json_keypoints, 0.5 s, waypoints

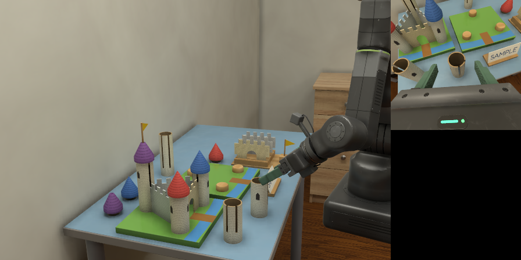R 263 270 128, 78 -4 -62, -5 -100 0, 78. Base. Camera -134 1216 566, 53 -79 -30, -84 -55 -3
{"arm": {"points": [169.8, 275.1, 202.4, 265.9, 319.3, 127.6, 260.9, 221.4, 127.6]}, "base": [0.0, 0.0, 0.000]}

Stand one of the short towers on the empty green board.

{"arm": {"points": [212.4, 271.1, 149.7, 308.5, 315.2, 74.7, 303.6, 217.4, 74.8]}, "base": [0.0, -0.2, 0.000]}
